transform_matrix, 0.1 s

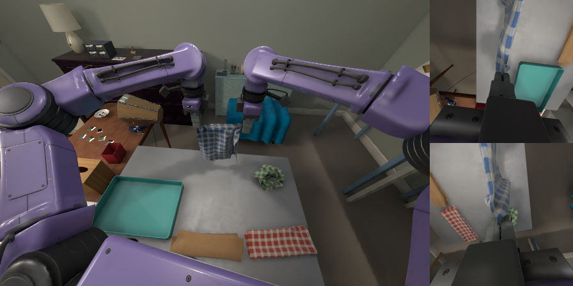R 523 -3 318, 0 0 -100, 100 8 0, 7. L 507 177 318, 0 0 -100, -100 -8 0, 2. Base. Camera 126 18 670, 64 15 -75, 23 -97 0
right matrix: -0.080 0.997 0.000 0.523 0.997 0.080 -0.001 -0.003 -0.001 0.000 -1.000 0.318; gripper: 0.007
left matrix: 0.084 -0.996 -0.002 0.507 -0.996 -0.084 0.003 0.177 -0.003 0.002 -1.000 0.318; gripper: 0.002
base: 0.000 0.000 0.000

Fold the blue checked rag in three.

left gripper: 0.000
